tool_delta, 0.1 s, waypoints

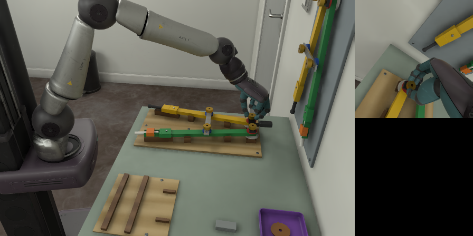R 235 525 832, -1 100 1, 97 1 -23, 15, tips 15 31 124, 24 62 125, 6 61 125, -10 41 56, -22 41 51. Base. Camera 593, 0 54 84, 100 1 0

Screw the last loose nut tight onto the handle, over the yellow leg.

R503497500499500562485t502515495i499493498m500493497r500502499l501500500 B499500500
